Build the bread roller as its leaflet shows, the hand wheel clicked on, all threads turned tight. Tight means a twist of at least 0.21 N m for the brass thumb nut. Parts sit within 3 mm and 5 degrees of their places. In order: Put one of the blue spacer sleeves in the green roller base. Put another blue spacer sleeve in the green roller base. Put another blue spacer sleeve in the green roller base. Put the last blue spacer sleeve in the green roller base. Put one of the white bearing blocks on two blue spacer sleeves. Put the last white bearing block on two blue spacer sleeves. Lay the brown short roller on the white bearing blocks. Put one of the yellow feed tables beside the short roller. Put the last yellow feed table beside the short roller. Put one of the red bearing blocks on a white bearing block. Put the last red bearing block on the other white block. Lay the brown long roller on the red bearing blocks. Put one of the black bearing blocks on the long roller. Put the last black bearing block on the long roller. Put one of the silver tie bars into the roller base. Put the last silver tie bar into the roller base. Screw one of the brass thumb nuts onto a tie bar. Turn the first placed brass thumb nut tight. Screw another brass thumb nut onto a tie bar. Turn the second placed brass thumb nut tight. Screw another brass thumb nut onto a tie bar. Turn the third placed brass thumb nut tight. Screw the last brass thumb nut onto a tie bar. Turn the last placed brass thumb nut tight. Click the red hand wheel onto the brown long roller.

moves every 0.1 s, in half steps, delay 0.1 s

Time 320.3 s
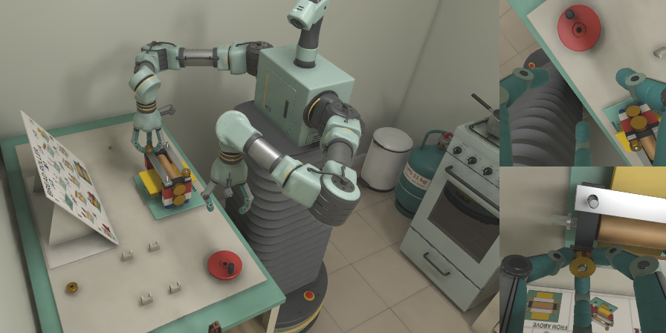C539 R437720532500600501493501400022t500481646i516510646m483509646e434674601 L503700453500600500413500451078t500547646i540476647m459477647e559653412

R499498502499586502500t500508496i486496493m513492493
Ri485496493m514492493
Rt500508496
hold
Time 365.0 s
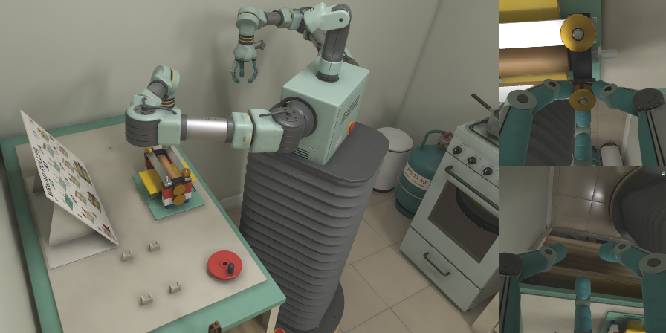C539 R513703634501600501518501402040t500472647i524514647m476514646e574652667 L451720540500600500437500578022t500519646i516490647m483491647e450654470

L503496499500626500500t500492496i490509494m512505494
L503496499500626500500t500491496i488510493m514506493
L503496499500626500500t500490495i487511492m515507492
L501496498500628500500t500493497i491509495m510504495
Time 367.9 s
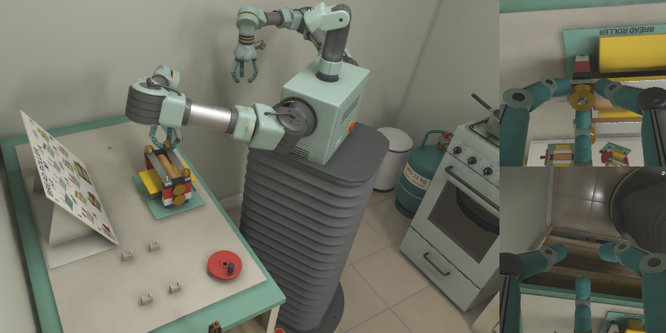C539 R513703634501600501518501402040t500472647i524514647m476514646e574652667 L451720540500600500592501462032t500524647i521488647m479488647e451642472

L501498498500374500500
L503498499500372500500t500501500
L503498499500372500500
L503498499500372500500
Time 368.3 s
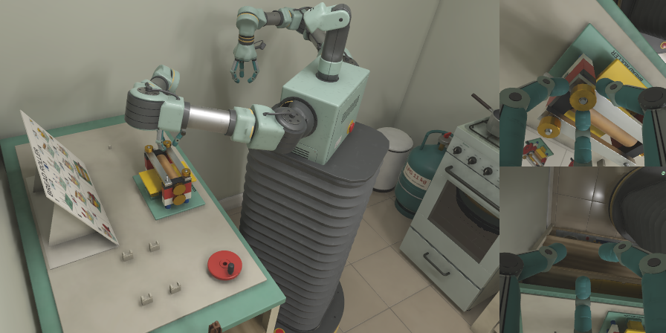C539 R513703634501600501518501402040t500472647i524514647m476514646e574652667 L451721540500600500592500539034t500525647i521487647m478488647e451646471

L501498498500374500500
L501496498500372500500
L501496498500372500500
L501498498499372502500
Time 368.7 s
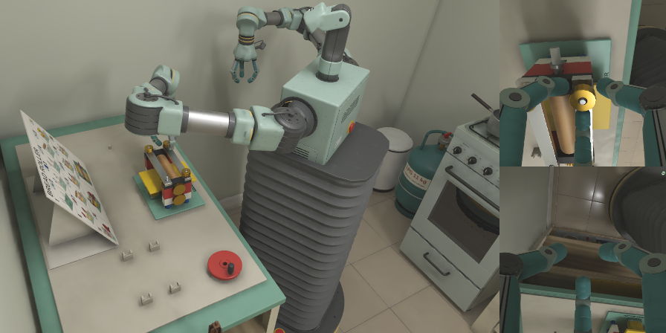C539 R513703634501600501518501402040t500472647i524514647m476514646e574652667 L451720540500600500538500593034t500525647i521487647m478487647e450649471

L503498499500374500500
L503498499500374500500
L503498499500372500500
L501498498499372502500
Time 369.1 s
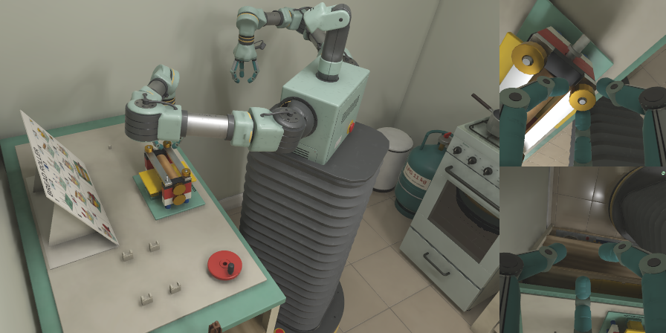C539 R513703634501600501518501402040t500472647i524514647m476514646e574652667 L451720540500600500461500592034t500525647i521487647m478487647e450653470

L503498499500372500500
L503498499500374500500e498520504
L503498499500374500500
L501498498500372500500
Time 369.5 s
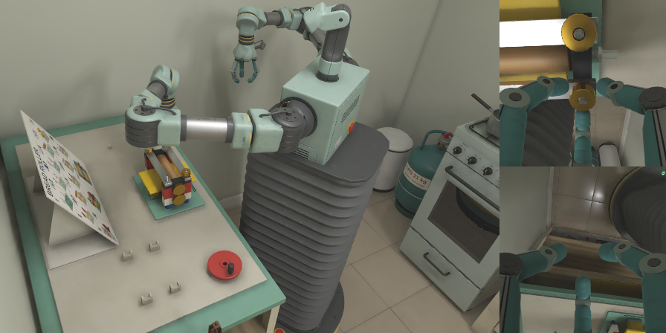C539 R513703634501600501518501402040t500472647i524514647m476514646e574652667 L451721540500600500404500528034t500525647i521487647m478487647e449657470

L501498498500372500500
L501498498500372500500
L503498499500374500500
L504498497500372500500
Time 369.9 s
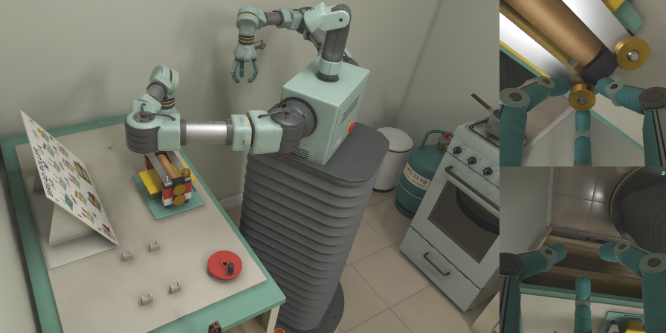C539 R513703634501600501518501402040t500472647i524514647m476514646e574652667 L451721540500600501408501460034t500525647i521487647m478487647e449662469

L504498497500372500500
L503496499500372500500
L501498498500374500500
L503498499500374500500
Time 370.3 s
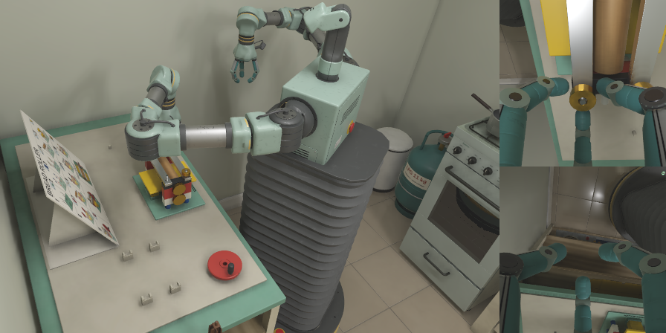C539 R513703634501600501518501402040t500472647i524514647m476514646e574652667 L451720540500600501473501404034t500525647i521487647m478487647e449667469

L503498499500374500500
L503498499500380500500
L503498499500416500500
L503498499500458500500
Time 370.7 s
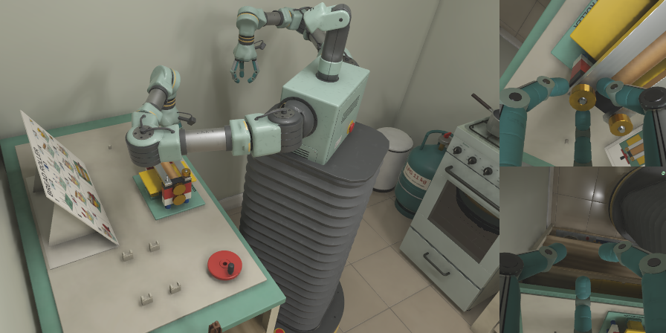C539 R513703634501600501518501402040t500472647i524514647m476514646e574652667 L451721540500600501534501406034t500525647i521487647m478487647e450672470

hold
hold
hold
L501496498500506500500t500495500i495503500m505503500
L499496497500512500500
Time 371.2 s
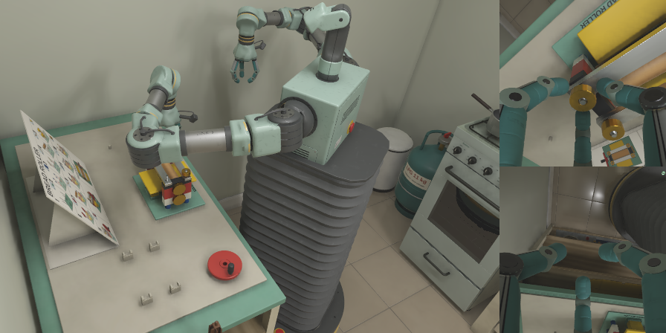C539 R513703634501600501518501402040t500472647i524514647m476514646e574652667 L451720540500600501538501407032t500524647i521488647m479488647e450673470

L499496497500530500500t500495500i495503500m506503500
L501498498500550500500t500495500m506503499
L501498498500582500500t500497500i499501499m506503499
L501498498500606500500t500496498i494505497m506503497
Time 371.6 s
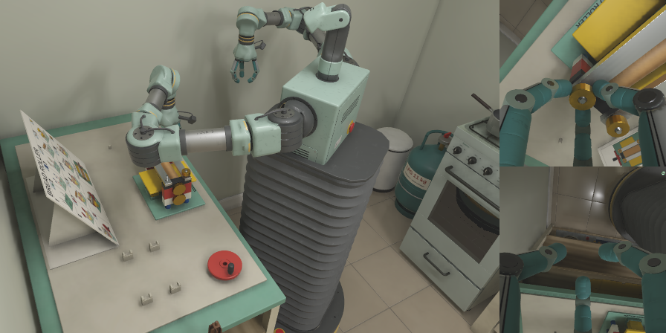C539 R513703634501600501518500402040t500472647i524514647m476514646e574652667 L451720540500600501517501402024t500520647i518489648m483491647e450670470

L501498498500622500500t500493496i489508494m510505494
L501498498500626500500t500492496i488508494m510506494
L501498498500626500500
L501496498500626500500t500493497
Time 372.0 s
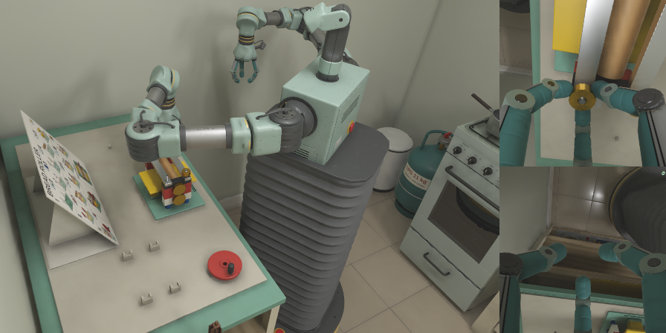C539 R513703634501600501518500402040t500472647i524514647m476514646e574652667 L451721540500600500447500415022t500519646i517489647m484491647e449665470

L501496498500628500500
L501496498502628501500i490508495
L501496498502628501500t500492496i489509494m512506494
L501498498500628500500t500493497i490508495m511505495
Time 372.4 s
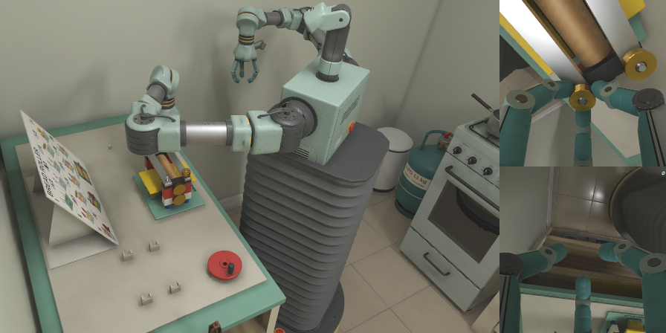C539 R513703634501600501518500402040t500472647i524514647m476514646e574652667 L451721540500600500402500478022t500519646i516489647m483491647e449660469

L501496498500628500500t500492497i489509494m513506494
L501496498500628500500t500491496i488510493m514507493
L501496498500626500500t500490495i486510492m515507492
L501496498500626500500
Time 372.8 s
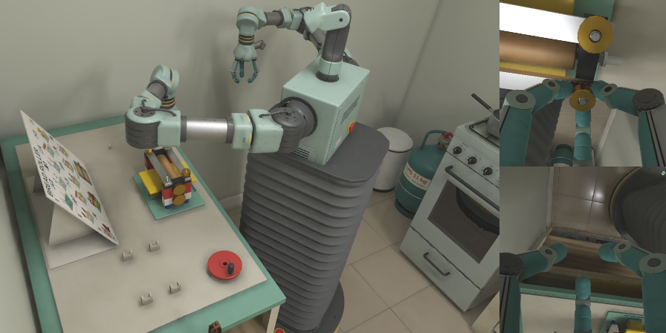C539 R513703634501600501518500402040t500472647i524514647m476514646e574652667 L451721540500600500416501554022t500519646i516490647m483491647e449656470

L501496498500628500500i487510493
L501496498502628501500t500490496
L501496498502628501500
L501496498500628500500e503470508
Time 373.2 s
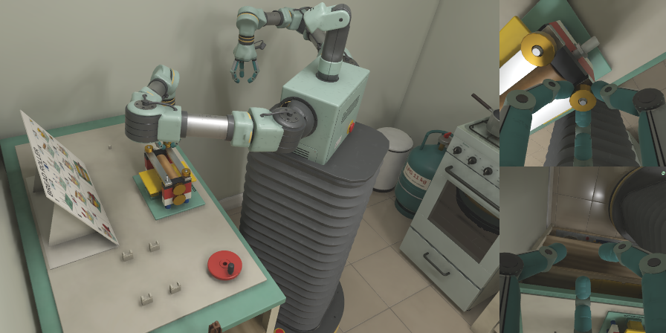C539 R513703634501600501518500402040t500472647i524514647m476514646e574652667 L451721540500600500489500599021t500519646i516490647m483491647e450652470

L501496498500628500500
L501496498500628500500
L501496498500628500500
L501496498500628500500
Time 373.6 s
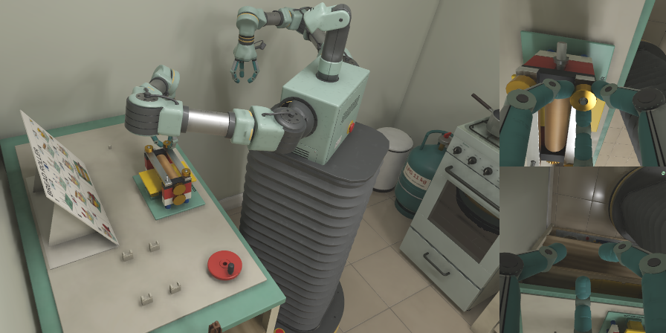C539 R513703634501600501518500402040t500472647i524514647m476514646e574652667 L451721540500600500555500584021t500519646i516490647m484492646e450647471

L501496498500628500500t500490496i489508494m514505494
L501496498500626500500t500489495i487509493m515506493
L501498498500626500500
L501498498500628500500
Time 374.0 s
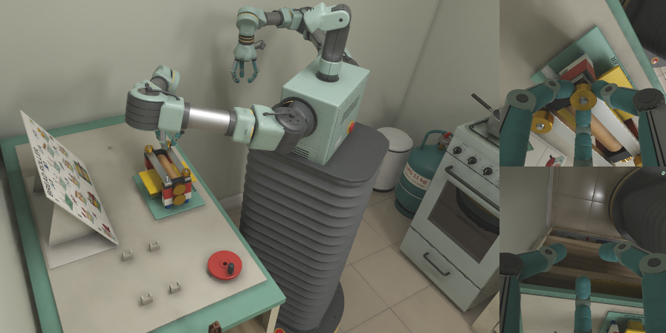C539 R513703634501600501518500402040t500472647i524514647m476514646e574652667 L451721540499600500599501511021t500519646i516491647m484492646e451644472

L501496498500628500500
L501496498500628500500t500492497i491506496m510504496
L501498498500628500500t500491496i489507495m511505495
L501498498500620500500t500490496i488508494m513506494
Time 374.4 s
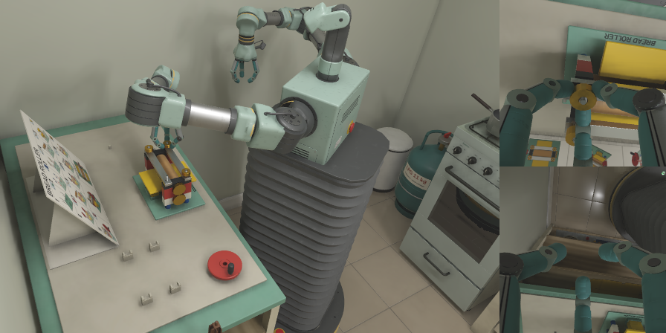C539 R513703634501600501518500402040t500472647i524514647m476514646e574652667 L451721540500600500583500445022t500519646i517490647m484491647e451641472

L501498498500584500500t500492496i490507495m510504495
L501498498500542500500t500491496i489507494m511505495
Lt500492496i490506495m510504495
hold
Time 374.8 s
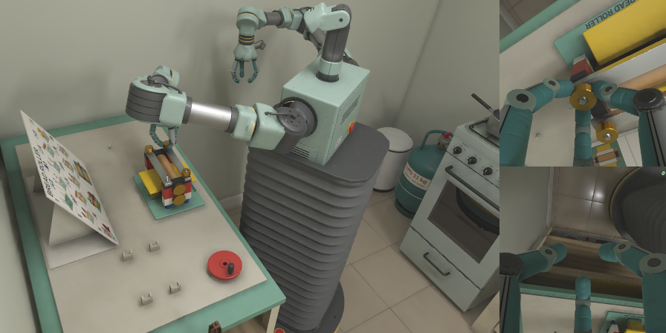C539 R513703634501600501518500402040t500472647i524514647m476514646e574652667 L451721540500600500549500413022t500519646i517490647m484491647e452640473

Lt500491496i489507495m510505495
Lt500494498i492505497m507504497
L501496498500496500500t500498499i497502499m502501499
L501496498500488500500t500501500i501500500m499500500
L501498498500470500500t500502500i502499500m498499500
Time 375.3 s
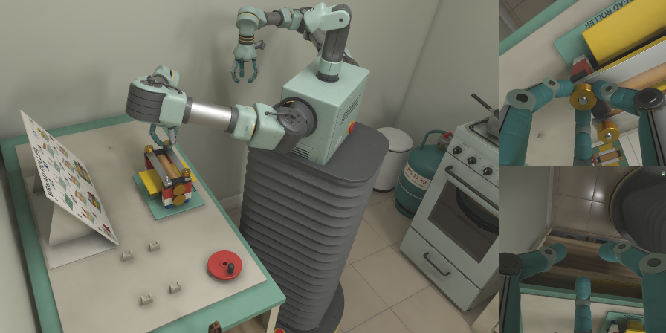C539 R513703634501600501518500402040t500472647i524514647m476514646e574652667 L451721540500600500550500413023t500520646i518490647m484491647e452640473

L502498496500448500500t500503500i502498500m497498500
L504498497500418500500t500504500i503498500m497498500
L504498497500394500500t500502500i503498500m496498500
L503498499500378500500t500501500i502499499m497498500
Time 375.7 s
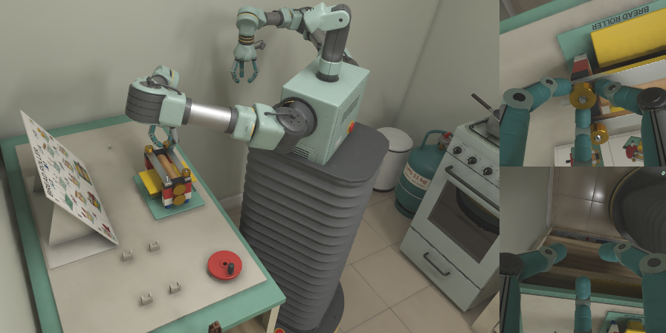C539 R513703634501600501518501402040t500472647i524514647m476514646e574652667 L451721540500600500578500437031t500524647i521488647m481489647e451642472

L501498498500374500500
L503498499500372500500
L503498499500372500500
L503496499499372502500
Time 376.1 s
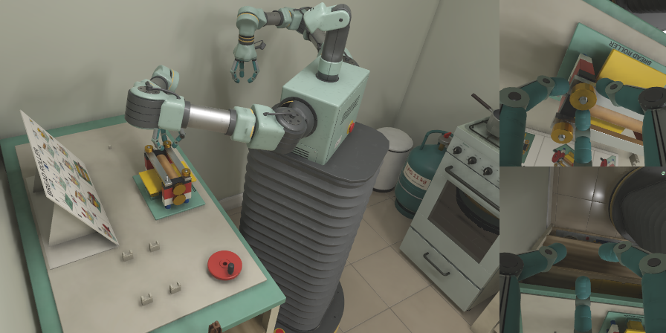C539 R513703634501600501518501402040t500472647i524514647m476514646e574652667 L451721540500600500600500510034t500525647i522488646m478488647e451645471

L501498498500372500500e497512501
L501498498500372500500
L501498498500370500500
L503498499500370500500
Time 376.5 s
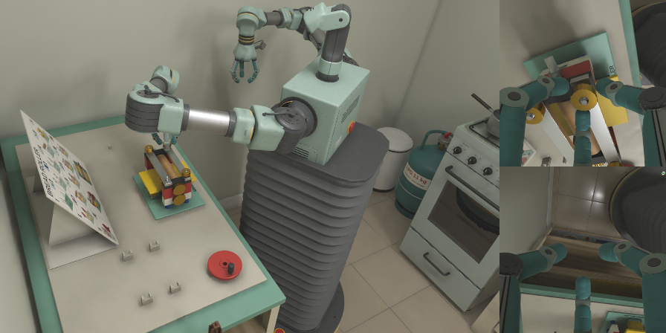C539 R513703634501600501518501402040t500472647i524514647m476514646e574652667 L451721540500600500563500578034t500525647i522488646m478487647e450647471

L503498499499370502500
L503498499499372502500
L504498497500372500500
L501496498500372500500
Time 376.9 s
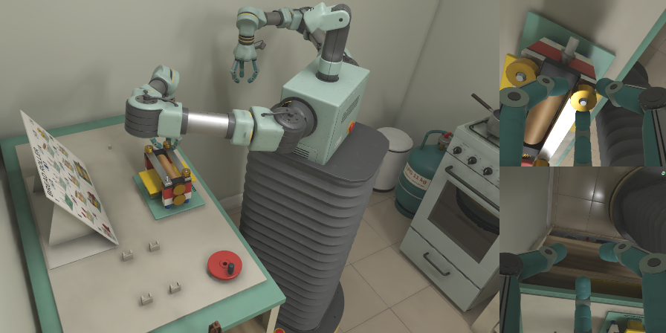C539 R513703634501600501518501402040t500472647i524514647m476514646e574652667 L451721540500600499488501599034t500525647i522488646m478487647e450651471

L501498498500372500500
L501498498500372500500
L503498499500372500500
L503498499500372500500
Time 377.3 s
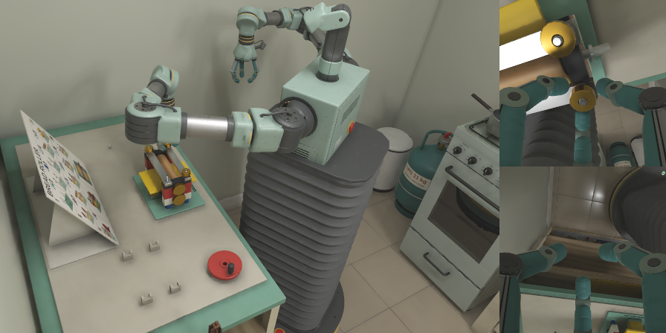C539 R513703634501600501518501402040t500472647i524514647m476514646e574652667 L450721540500600500421500561034t500525647i522488646m478487647e449656470

L503498499500372500500
L503498499500372500500
L503498499499370502500
L501496498500370500500
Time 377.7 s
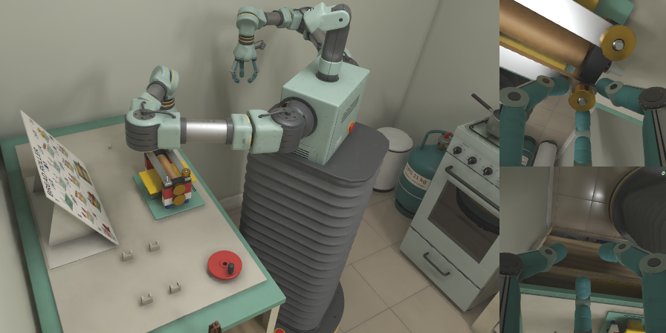C539 R513703634501600501518501402040t500472647i524514647m476514646e574652667 L451721540501600500401501486034t500525647i522488646m478487647e449661469

L501498498500372500500
L501498498500372500500
L503498499500372500500
L503498499500372500500
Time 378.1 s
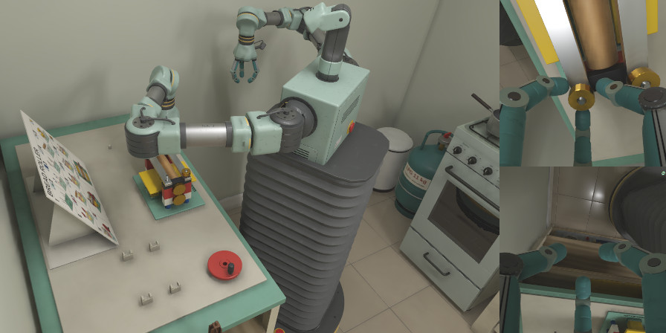C539 R513703634501600501518501402040t500472647i524514647m476514646e574652667 L450721540500600501441501419034t500525647i522488646m478487647e449666469

L503498499500378500500
L503498499500416500500
L503498499500458500500
hold
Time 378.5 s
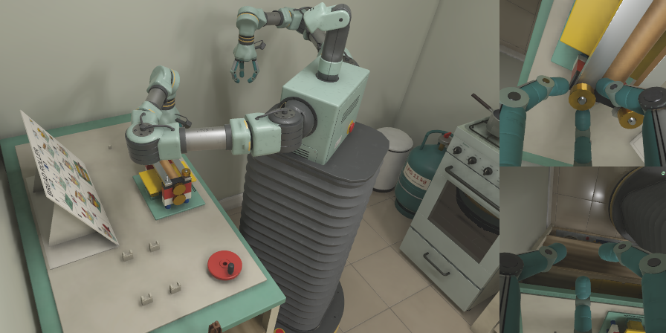C539 R513703634501600501518501402040t500472647i524514647m476514646e574652667 L451721540500600501502501400034t500525647i522488646m478487647e450670470

hold
hold
L503496499500506500500t500495500i496502500m505503500
L503496499500512500500
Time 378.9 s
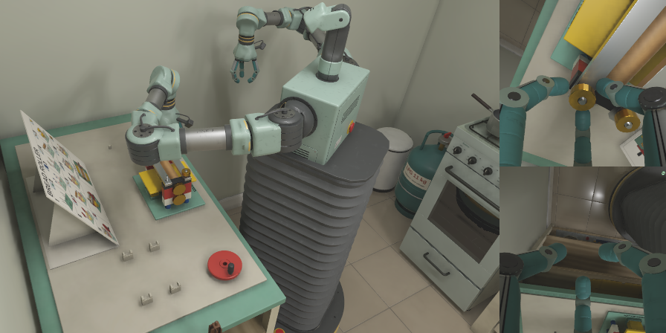C539 R513703634501600501518501402040t500472647i524514647m476514646e574652667 L451721540500600501504501400032t500523647i521488646m479488647e450670470

L503496499500530500500t500495500i496502500m505503500
L503496499500550500500t500495500i496502500m505503500
L503498499500582500500t500500499i496502500m501500499
L501498498500606500500t500498499i499501499m503501498
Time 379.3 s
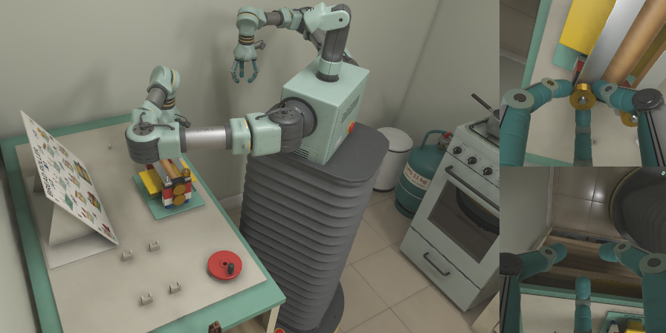C539 R513703634501600501518501402040t500472647i524514647m476514646e574652667 L451721540500600501476501403024t500520647i517489647m482490648e449668470

L501498498500622500500t500494497i494504497m509504496
L501496498500626500500t500490496i491507495m512506495
L501496498500628500500m511506495
L501496498500628500500t500492497m510506495
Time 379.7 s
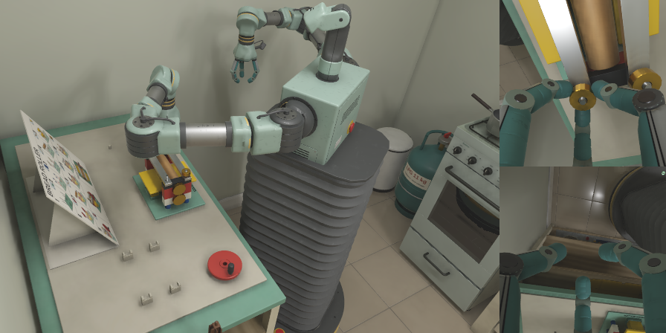C539 R513703634501600501518500402040t500472647i524514647m476514646e574652667 L451721540501600500410500456022t500519646i517489646m484490647e449663470

L503496499502630501500
L503496499502630501500
L501496498500628500500
L501496498500628500500
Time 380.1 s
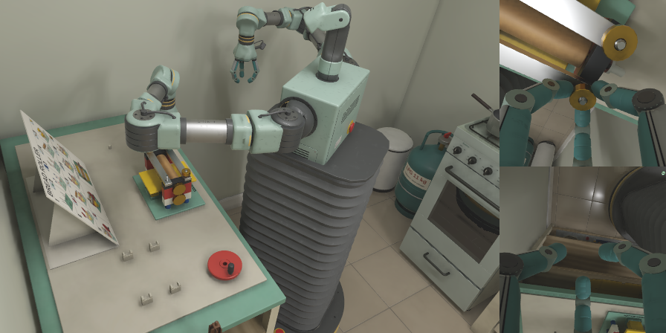C539 R513703634501600501518501402040t500472647i524514647m476514646e574652667 L451721540500600500406500533022t500519646i516490646m484491647e449658470

L501496498500628500500
L503496499500628500500t500491497i491508495m510507495
L503496499500628500500t500491496i491509494
L503496499500628500500m511507495e502472510
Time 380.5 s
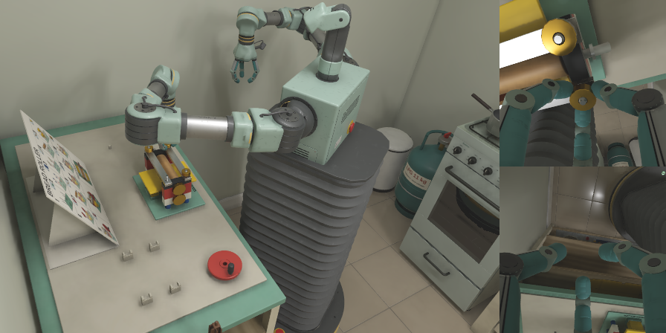C539 R513703634501600501518501402040t500472647i524514647m476514646e574652667 L451721540500600499449501586022t500519647i517490646m484491647e450654470

L501496498500630500500t500492496i492508495m509506495
L503496499500630500500
L503496499500630500500i493507496
L504496497500628500500m512504495
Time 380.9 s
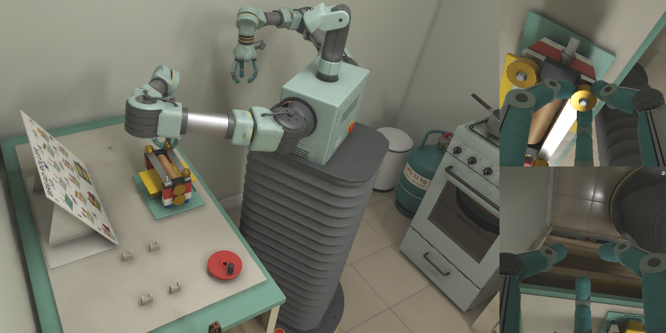C539 R513703634501600501518500402040t500472647i524514647m476514646e574652667 L451721540499600499535501594022t500519646i515491645m481494647e450649471

L504496497500628500500t500491496i493506496m515504494
L502496496500624500500t500490496i492509495m516502494
L501496498500600500500t500489496i490513494m517499494
L501496498500572500500i491514494m518497494
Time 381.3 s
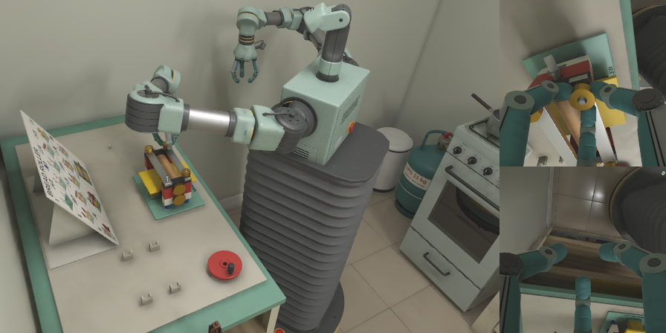C539 R513703634501600501518501402040t500472647i524514647m476514646e574652667 L451721540499600500584501554021t500518646i514487646m482498646e451646471

L501498498500468500500i492516493
Lt500490495i493517493m519495493
hold
hold
